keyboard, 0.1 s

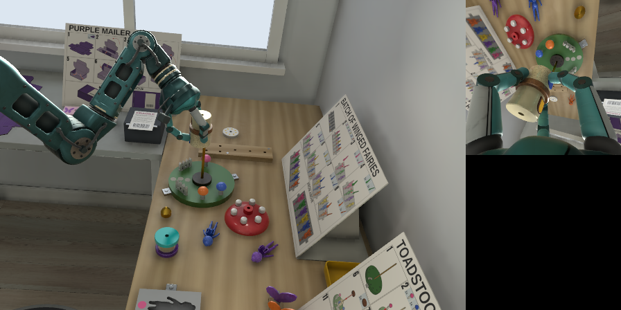R -44 560 869, 35 93 9, -67 17 73, 45, tips 0 -36 151, 16 9 151, -32 19 152. Base. Camera 785, 6 58 81, 100 -10 0

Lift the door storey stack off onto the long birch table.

> a4 f17 s17 e1 x15 index 1 1 0
